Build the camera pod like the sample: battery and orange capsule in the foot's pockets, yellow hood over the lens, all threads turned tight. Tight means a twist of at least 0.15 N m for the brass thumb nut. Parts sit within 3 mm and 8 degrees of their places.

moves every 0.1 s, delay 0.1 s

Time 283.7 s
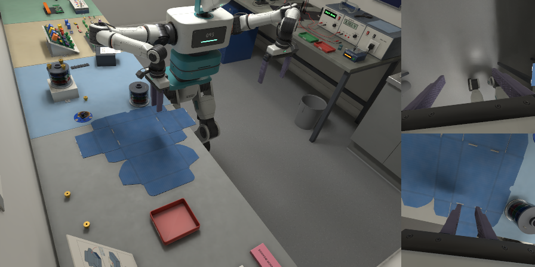C542 R475705505500600500442500581037e412642539 L608678547500600500414500449128e632622615

B571500500
B572500500
B572500500
B572500500
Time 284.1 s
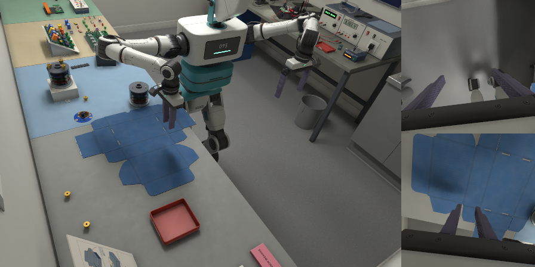C542 R491705478500600500442500581037e428642511 L625678520500600500414500449128e648622587

B571500500
B570500500
B569500500
B567500500
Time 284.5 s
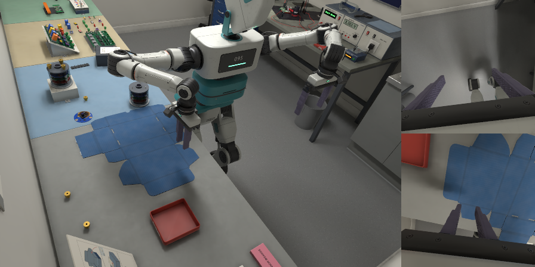C542 R507705450500600500442500581037e444642484 L640678492500600500414500449128e664622560

B563500500
B560500500
B557500500
B553500500
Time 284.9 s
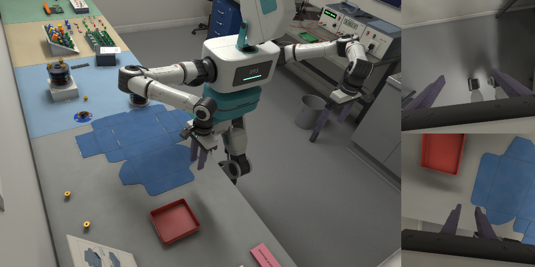C542 R521705426500600500442500581037e458642461 L655678468500600500414500449128e678622537

B549500501
B544500501
B539500500
B534500499
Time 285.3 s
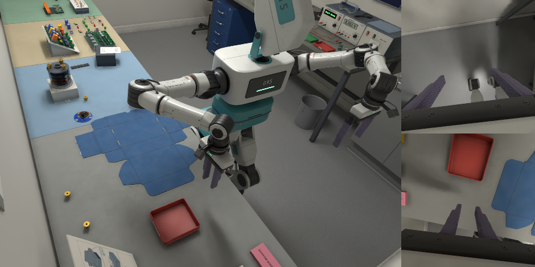C542 R532705408500600501442500581037e468642444 L665679450500600500414500449128e688622520

B528500500
B522500500
B516500500
B510500500
